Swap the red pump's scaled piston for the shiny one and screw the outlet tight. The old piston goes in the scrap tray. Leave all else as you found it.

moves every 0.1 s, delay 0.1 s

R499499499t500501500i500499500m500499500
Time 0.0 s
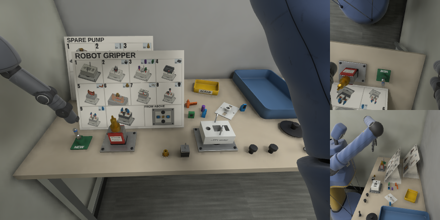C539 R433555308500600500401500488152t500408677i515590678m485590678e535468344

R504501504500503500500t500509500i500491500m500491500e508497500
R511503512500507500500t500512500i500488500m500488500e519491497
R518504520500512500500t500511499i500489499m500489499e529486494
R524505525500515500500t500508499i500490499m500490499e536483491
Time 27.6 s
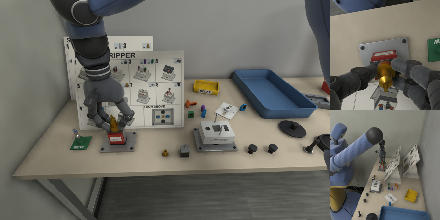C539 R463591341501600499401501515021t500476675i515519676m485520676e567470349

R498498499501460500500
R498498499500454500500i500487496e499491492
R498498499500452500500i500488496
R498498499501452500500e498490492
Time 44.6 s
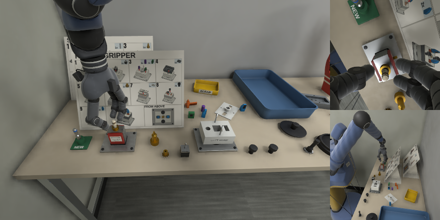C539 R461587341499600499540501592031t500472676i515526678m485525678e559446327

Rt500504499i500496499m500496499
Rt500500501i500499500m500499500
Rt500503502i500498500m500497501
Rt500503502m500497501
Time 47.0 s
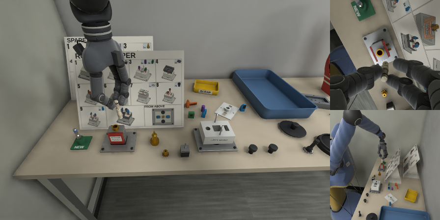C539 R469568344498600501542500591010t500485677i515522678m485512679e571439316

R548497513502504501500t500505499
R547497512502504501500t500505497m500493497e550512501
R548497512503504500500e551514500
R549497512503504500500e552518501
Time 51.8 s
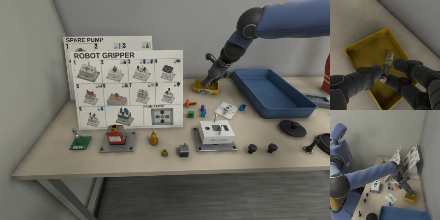C539 R562603429489585552577475559010t500484677i515522678m485511678e659504326

Rt500499500i500501500
R499498499500501500500t500498500i500503500m500501500
R499497499t500496500i500504500m500502500
R499494498500501500500t500496500i500505500m500504500
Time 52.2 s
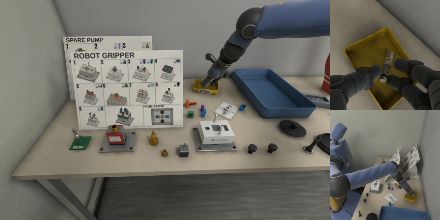C539 R562603429489585552577475558013t500483677i515524678m485513678e658504327

R499485497498501500500t500491500i500507500m500512500
R499475496496500499500i500504501
R499464492494499498500i500500501
R498457486493499498500i500496500e493477493
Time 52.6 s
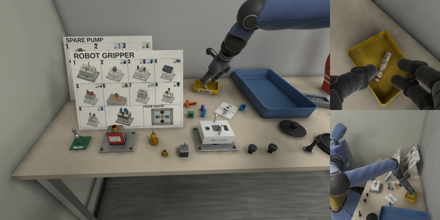C539 R562595427490587548577476559030t500474677i515530678m485523678e657501326

R496457477492499498500e493475491
R493461467491498498500e494478490
R491471458491497498500i500498500e497483489
R490481452492497498500e500487489
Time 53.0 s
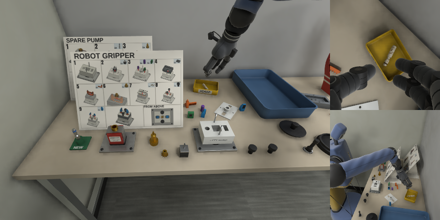C539 R560578416491592538575482563030t500473677i515526678m485525678e655491321

R489488449492496498500e501490490
R488491449492496498500e501492491
R485492449493496498500e500491492
R482492450493495498500e497490494
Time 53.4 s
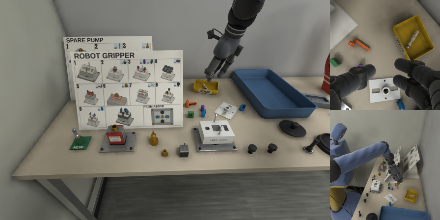C539 R555573391492596527571487570029t500473677i515525678m485525678e656484315

R477493451493495498500e492486496
R472494454493495498500e483474494
R466495458493495498500e476471498
R461497462494495498500e473478506
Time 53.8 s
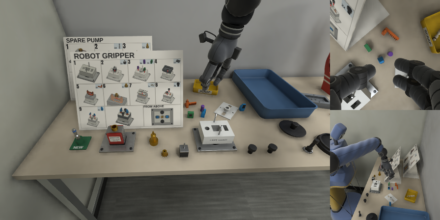C539 R545571373493598519566490575029t500473677i515525678m485525678e651477313

R456499468495496499500e469483514
R452500473495496499500e465484518
R450500478496495499500e461486521
R448501482496496500500e459489522
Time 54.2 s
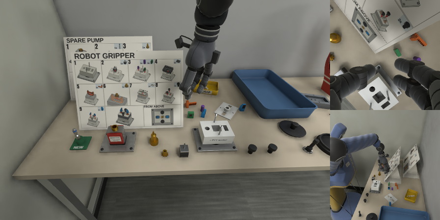C539 R524571359495599512560493580029t500473677i515525678m485525678e631464320

R447502486497496500500e457491522
R446503489498496500500e456495524
R446503490498496500500e457502528
R447503490498497500500e456502526
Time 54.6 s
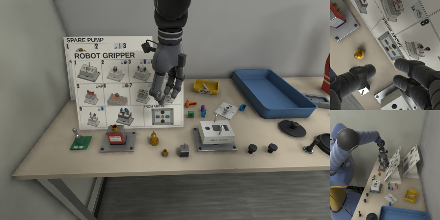C539 R501572354496600509555495583029t500473677i515525678m485525678e610460330

R447504489498497500500e453499520
R447503489498496500500e453498516
R447503489498496500500e452500514
R447503490498497500500e451501513
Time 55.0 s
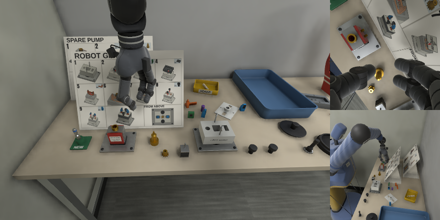C539 R478574350497600505550497586029t500473677i515525678m485525678e586458337

R448503491499497500500e451502511
R448502490499496500500e451502508
R448503489499496500500e451503506
R447503489499497500500e450504504
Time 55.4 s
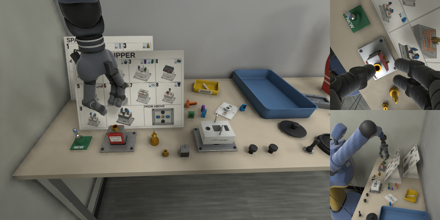C539 R455576345498600503546498589029t500473677i515525678m485525678e563458340

R447503490498497500500e450505502
R449504490498496500500
R452508491499496500500
R458513492500497500500
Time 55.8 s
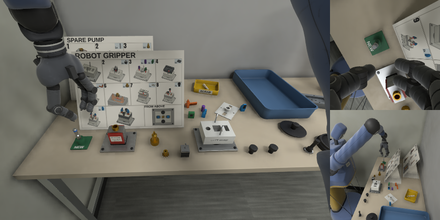C539 R435578342499600500542500591029t500473677i515525678m485525678e546460340

R474520494
R489524497
R498516499500500501500
hold
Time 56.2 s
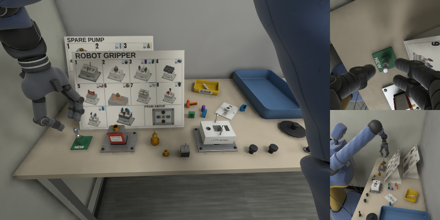C539 R426587340500600500540500592029t500473677i515525678m485525678e532465341

hold
hold
R501509499t500502500i500499500m500499500
R502519498
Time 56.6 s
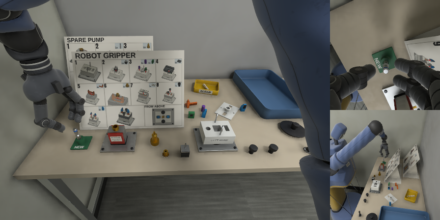C539 R426588340499600500540501592029t500473677i515525678m485525678e532466342

R502521498
R501517499i500499500m500499500
R500510499
R500502499
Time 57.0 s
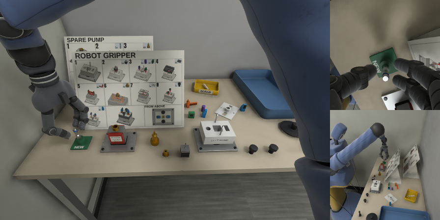C539 R427596340500600499540501592026t500475677i515524678m485524678e531470345

hold
hold
Rt500505501m500497501
hold
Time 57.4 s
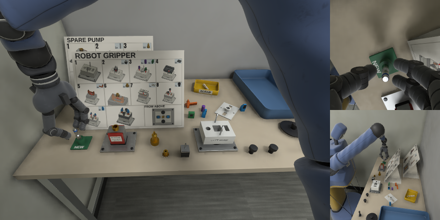C539 R427597340499600500540501592026t500475677i515523678m485523678e531471346

Rt500505500m500497501
Rt500507499m500496501
Rt500506499m500496500
Rm500495499
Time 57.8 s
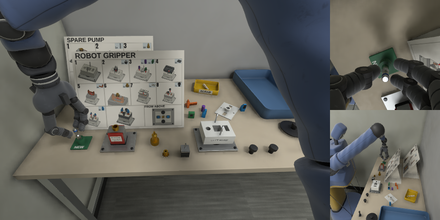C539 R427597340499600500540501592016t500483677i515523678m485520680e531471346

Rm500494499
Rm500495499
Rm500495499
Rt500501500m500494499
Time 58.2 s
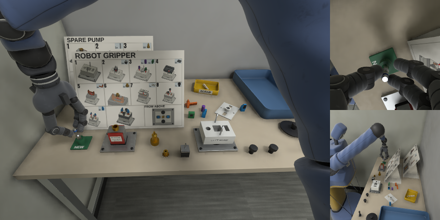C539 R427597340499600500540501592011t500485677i515523678m485514679e531471346

Rt500502499
Rt500503499m500494499
R499498499t500504498m500493497
R499491499
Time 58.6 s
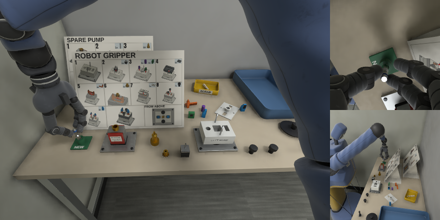C539 R427596340499600500540501592010t500485677i515523678m485512679e531471346

R500482499t500505497
R500472499
R502465499
R509460499
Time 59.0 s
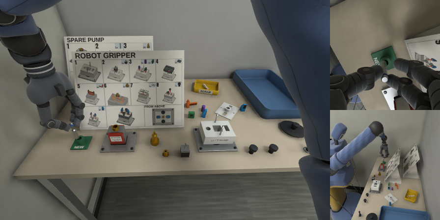C539 R427587340499600500540501592009t500486676i515523678m485512679e533467343

R518461500
R531471501e532483491
R541484501e539489496
R545493502e543495501
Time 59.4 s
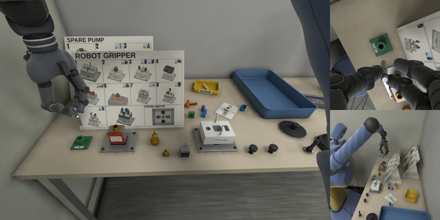C539 R437573340499600500540500592009t500486676i515523678m485512679e544459338

R545499502e542499503
R541501501e538501502
R533502500e530502501
R523505500
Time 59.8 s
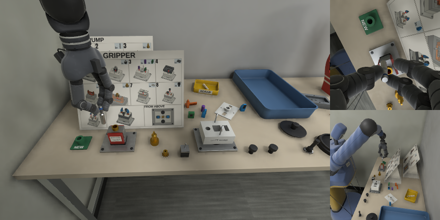C539 R456573342499600500540501592009t500486676i515523678m485512679e563457339

R513508500
R505506499
hold
R499498499500500499500
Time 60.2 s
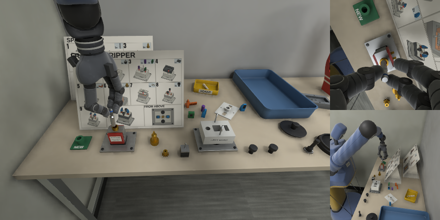C539 R462576342499600500540501592009t500486676i515523678m485512679e569458340

hold
R500499499
R501500499
R501500499
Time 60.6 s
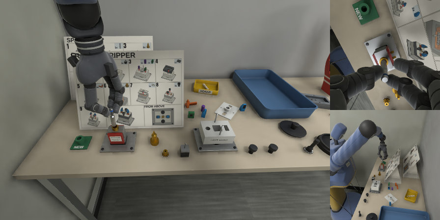C539 R462576342500600500540500592009t500486676i515523678m485512679e569458339

R500501499
R500502499
R499502499
R499502499
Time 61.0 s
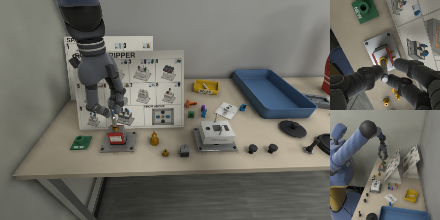C539 R463577342500600500540500592009t500486676i515523678m485512679e569459340

R499502499
R499502499
hold
hold
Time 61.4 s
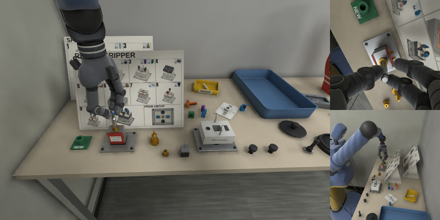C539 R462578342500600500540501592009t500486676i515523678m485512679e569459341

hold
R499502498
R498505498
R498508499
R498510499
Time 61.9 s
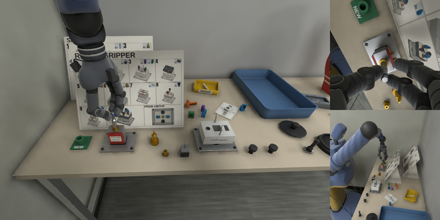C539 R462580342500600499540501592009t500486676i515523678m485512679e568460341

R498512498
R498512498
R498511499
R499508499
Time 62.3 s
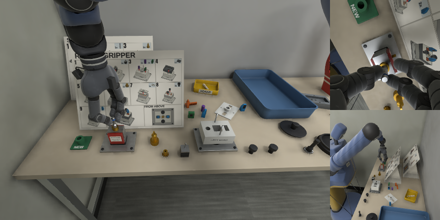C539 R462586342500600499540500592009t500486676i515523678m485512679e566463344

R499504499
R499502499
hold
hold
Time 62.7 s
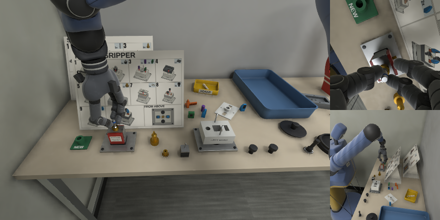C539 R462588342500600500540500592009t500486676i515523678m485512678e566464345

hold
Rt500500501m500499500
R499499499500501500500t500501500m500499500
Rt500499500i500502500m500501500
R499498499500501500500t500498499i500503500m500503499
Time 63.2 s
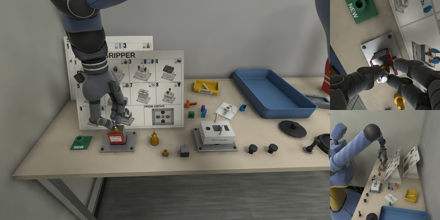C539 R462588342500600499541501591011t500485677i515523678m485513679e566465345

Rt500496499i500505500m500504499
R500496499500501500500t500490500i500508500m500512500
R500487499t500485500i500512500m500517500e504493494
R501478499t500488501i500507500m500514500
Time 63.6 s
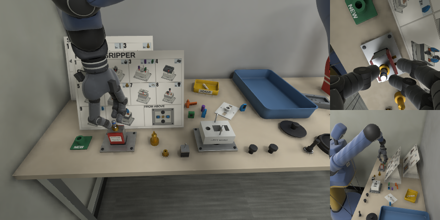C539 R462587342500600499542501591025t500478676i515530678m485520678e566464345

R509476498i500502500
R521480498500499500500t500497500i500496500
R535491498
R544502498500499500500t500499500
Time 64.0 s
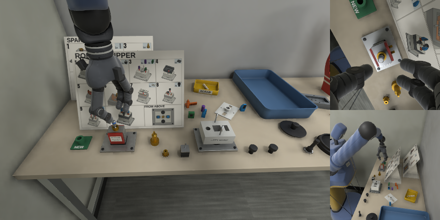C539 R469578342499600500541501591041t500468677i515533678m485531678e574460341

R547508497e544505495
R546510497500499499500e543505494
R540516497e536511499
R531523498500499499500e527515505
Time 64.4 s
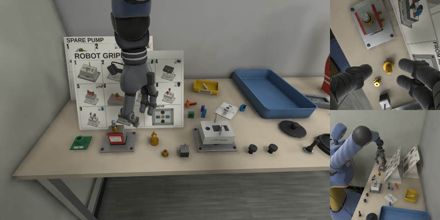C539 R491583341499600500540500592041t500467677i515531678m485531678e597463339

R519526498e514515509
R508524498e503513511
R502514498
hold
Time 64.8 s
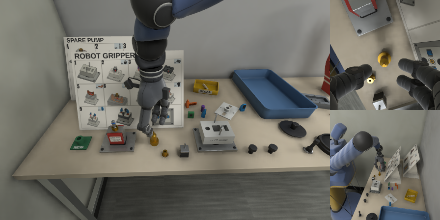C539 R497593341499600500539501592041t500467677i515531678m485531678e600467341

hold
hold
R498510499
R497522499
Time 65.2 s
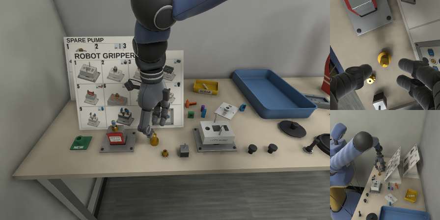C539 R497594341499600500539500592041t500467677i515531678m485531678e600468342

R497528499
R498528499e493516514
R499523498e495513511
R499517497e497512509
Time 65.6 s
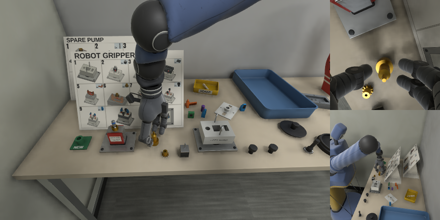C539 R496606340500600499539501592041t500467677i515531678m485531678e595474348

R499509499e500507506
hold
hold
hold
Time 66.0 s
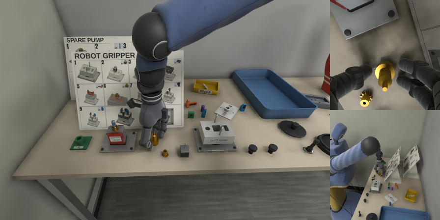C539 R496610340500600500539500592041t500467677i515531678m485531678e594477350

Rt500508500i500491500m500491500
Rt500512500i500488500m500488500
Rt500502500i500499500m500499500
Rt500506498i500496498m500496498
Rt500514494i500490496m500490496
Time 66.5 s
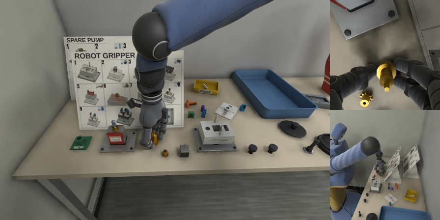C539 R496610340500600500539500592025t500475677i515523678m485523678e594477350

Rt500526489i500479493m500479493
Rt500524490i500480493m500480493
hold
Rm500483494
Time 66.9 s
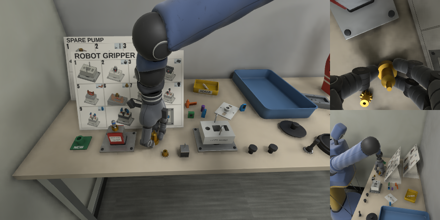C539 R496610340499600500539500592019t500479675i515521677m485520677e594477350

hold
R499497499
R499494499
R499489499
R500481499
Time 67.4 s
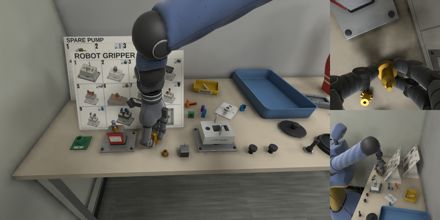C539 R496609340500600500539500592019t500479675i515521677m485521677e594476350

R500472499
R499464499e511482482
R495458499e508479480
R489455499e502479481
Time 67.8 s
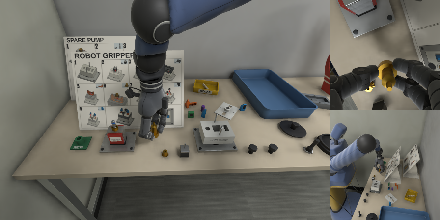C539 R496595340499600500539500592019t500479675i515521677m485521677e598467342

R479460499e491481487
R468468499e476484494
R458480499e465489501
R454492499e458495506
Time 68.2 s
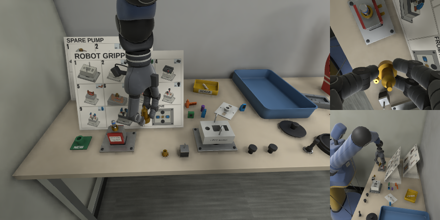C539 R487581340499600500539500592019t500479675i515521677m485521677e593461338

R456498499e460499507
R461499499e465501506
R470502499e473503506
R479505499
